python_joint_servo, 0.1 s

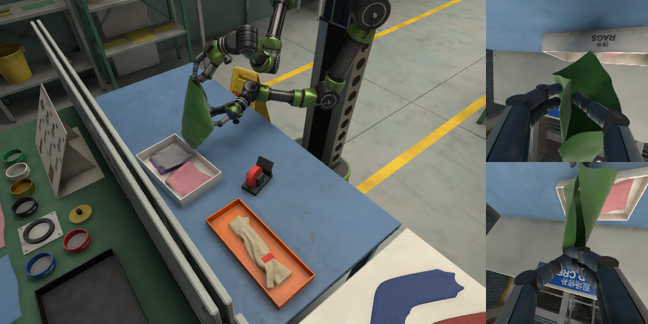R joints -35 47 88 -78 -107 -86, 697 -21 367, 68 -25 -69, 7 96 -28, 0, tips 0 -2 142, 12 5 145, -12 6 145. L joints -36 9 93 -73 -63 -26, 664 -34 138, 93 -29 -21, 29 96 -1, 13, tips 0 15 144, 12 -15 145, -12 -16 145. Torso joints 578. Base. Camera 1140 888 944, -40 -57 -72, -80 60 -3
right.servo_j([-0.606, 0.813, 1.535, -1.364, -1.870, -1.509])
right.gripper.move(0.000)
right.move_thumb(0.000, -0.002, 0.142)
right.move_index(0.012, 0.005, 0.145)
right.move_middle(-0.012, 0.006, 0.145)
left.servo_j([-0.634, 0.152, 1.621, -1.272, -1.103, -0.448])
left.gripper.move(0.013)
left.move_thumb(0.000, 0.015, 0.144)
left.move_index(0.012, -0.015, 0.145)
left.move_middle(-0.012, -0.016, 0.145)
torso.move(0.578)
base.move(0.000, 0.000, 0.000)

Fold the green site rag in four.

right.move_thumb(0.000, 0.007, 0.137)
right.move_index(0.012, -0.004, 0.141)
right.move_middle(-0.012, -0.003, 0.141)
left.gripper.move(0.010)
left.move_thumb(0.000, 0.014, 0.146)
left.move_index(0.012, -0.012, 0.146)
left.move_middle(-0.012, -0.014, 0.147)
